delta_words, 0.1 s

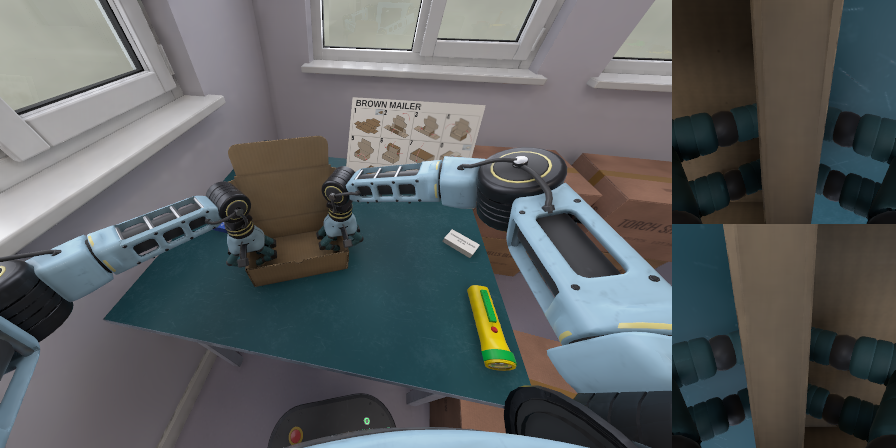R 11 529 399, 0 100 0, -98 0 -22, 5, tips 19 -11 107, 19 10 106, -19 10 106, -19 -11 106. L -219 528 345, 0 100 0, -97 0 -22, 6, tips 19 12 107, 19 -10 106, -19 -10 106, -19 11 106. Base. Head -9 47. Camera 534, 0 73 68, 100 0 0

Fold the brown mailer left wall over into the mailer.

R down 3 tipaway 0 close 5t500503498i500497497m500498499r500504498 L right 2 down 1 away 1 tipaway 0 close 6t500498499i500503497m500502498r500495498 B518505442
